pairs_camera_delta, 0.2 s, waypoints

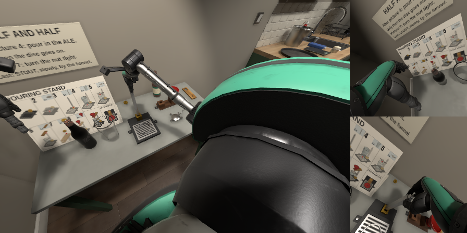R -235 -145 623, -8 64 77, -52 -68 51, 2, tips 16 34 124, 16 59 125, 7 45 62, -10 43 56, -22 42 51. L -484 8 360, -4 66 75, 77 50 -40, 96, tips 15 12 123, 21 -106 124, 4 -106 125, -13 -107 122, -28 -104 102. Base. Head -50 47. Camera 626, 4 -66 -75

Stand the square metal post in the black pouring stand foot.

R: position x=+2 y=+0 z=+1 grip=-2 thumb thumb_x=+3 thumb_y=+34 thumb_z=-17 index index_x=+7 index_y=-35 index_z=-20 middle middle_x=+0 middle_y=+0 middle_z=+0 ring ring_x=+0 ring_y=+0 ring_z=+0 little little_x=+0 little_y=+0 little_z=+0 | L: position x=+0 y=+0 z=+0 | head pan=+0.1 tilt=-0.1
